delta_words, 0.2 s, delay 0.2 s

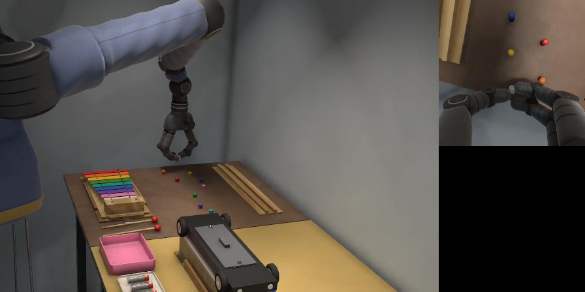R -109 677 1936, 0 100 0, -82 0 -58, 3, tips 0 -15 158, 15 14 160, -15 9 159. Base. Camera 719, 2 31 95, 100 -6 0

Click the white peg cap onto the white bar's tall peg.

R left 30 up 35 near 85 tipaway 0 close 3t500502499i500497498m500500500
